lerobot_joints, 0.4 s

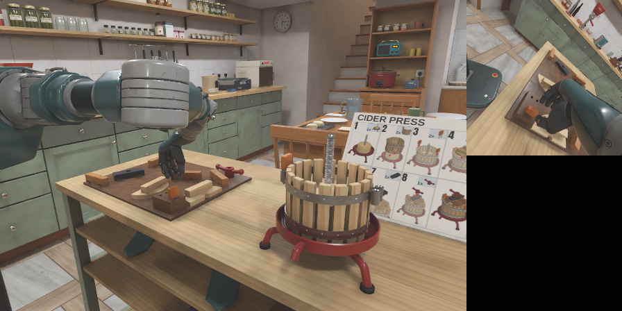R joints 80 114 -92 128 120 -60 -67, 279 -326 120, 1 0 -100, 36 93 0, 26, tips 15 26 124, 21 67 125, 4 68 125, -12 68 121, -28 69 109. Torso joints 637. Base. Camera -463 -725 414, 92 27 -28, 28 -96 -3
{"j1.pos": 80.4, "j2.pos": 113.8, "j3.pos": -91.6, "j4.pos": 128.2, "j5.pos": 120.2, "j6.pos": -59.7, "j7.pos": -66.5, "grip.pos": 27, "thumb_x.pos": 14.7, "thumb_y.pos": 26.3, "thumb_z.pos": 124.0, "index_x.pos": 21.2, "index_y.pos": 67.2, "index_z.pos": 125.4, "middle_x.pos": 4.3, "middle_y.pos": 67.6, "middle_z.pos": 125.0, "ring_x.pos": -12.2, "ring_y.pos": 67.7, "ring_z.pos": 121.5, "little_x.pos": -27.6, "little_y.pos": 69.5, "little_z.pos": 108.9, "t1.pos": 637.0, "forward.pos": 0.0, "left.pos": 0.0, "turn_left.pos": 0.0}

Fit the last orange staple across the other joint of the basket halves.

{"j1.pos": 79.3, "j2.pos": 113.4, "j3.pos": -95.1, "j4.pos": 128.2, "j5.pos": 119.3, "j6.pos": -55.9, "j7.pos": -68.7, "grip.pos": 22, "thumb_x.pos": 15.7, "thumb_y.pos": 30.2, "thumb_z.pos": 124.0, "index_x.pos": 21.2, "index_y.pos": 65.2, "index_z.pos": 125.4, "middle_x.pos": 4.3, "middle_y.pos": 66.6, "middle_z.pos": 125.0, "ring_x.pos": -12.1, "ring_y.pos": 65.7, "ring_z.pos": 121.5, "little_x.pos": -27.6, "little_y.pos": 67.5, "little_z.pos": 108.9, "t1.pos": 637.0, "forward.pos": -0.1, "left.pos": -0.2, "turn_left.pos": 0.0}
